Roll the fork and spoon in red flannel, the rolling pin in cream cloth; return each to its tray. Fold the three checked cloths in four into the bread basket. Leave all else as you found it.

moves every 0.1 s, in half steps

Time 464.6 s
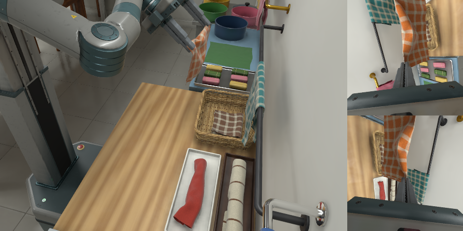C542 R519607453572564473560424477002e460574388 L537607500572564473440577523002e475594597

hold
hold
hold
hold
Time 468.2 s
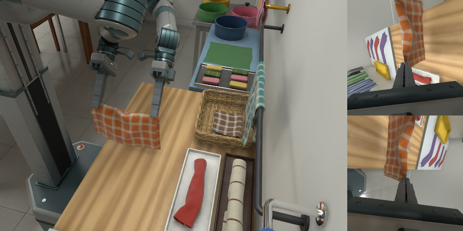C542 R437651425484569430485428432002e470558406 L487651414485570430515572568002e486602546

hold
hold
hold
hold
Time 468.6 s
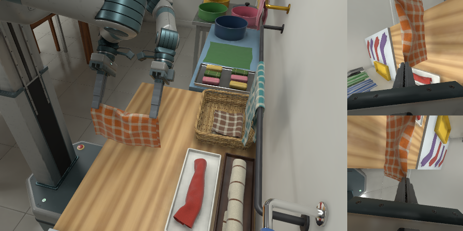C542 R437651425484569430485428432002e470558406 L487651414484570430516572568002e486602546

hold
hold
R500500500 L500500502
hold
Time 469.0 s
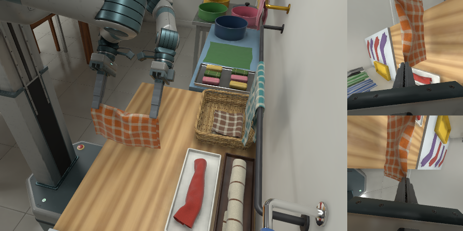C542 R437651425484569430485428432002e470558406 L487651414484570430516572568002e486602546

hold
hold
hold
hold
R498518504502500498500 L498518504
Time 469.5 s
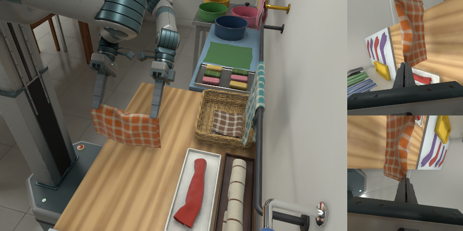C542 R437651425484569430485428432002e470558406 L487651414484570430516572568002e486602546

R499538508 L499538508502500500500
R501556516504500498500 L501556516
R504562524 L506560523504500498500
R509562537504500498500 L509562537
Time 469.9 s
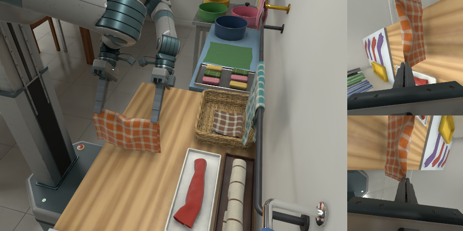C542 R438659427484570431485429431002e469564408 L488659417484570431516571569002e484605547

R511562551504500498500 L512562549
R515560562 L515562562502500498500
R514560568504500498500e495546560 L514560568
R516562568e492546562 L516562568504500500500
